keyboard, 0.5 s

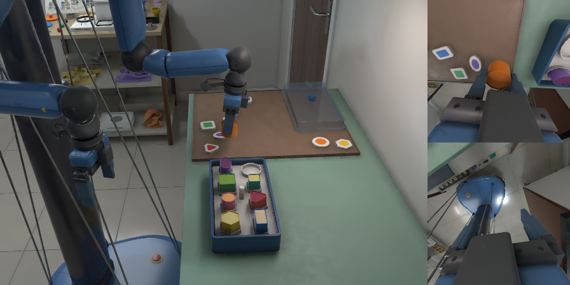R -290 627 750, 0 100 0, -23 0 -97, 94. L 27 688 1111, -14 99 3, -13 1 -99, 50. Base. Camera 793, -2 56 83, 100 3 0

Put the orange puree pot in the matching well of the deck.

L> d38 r16 s103 e8 x11
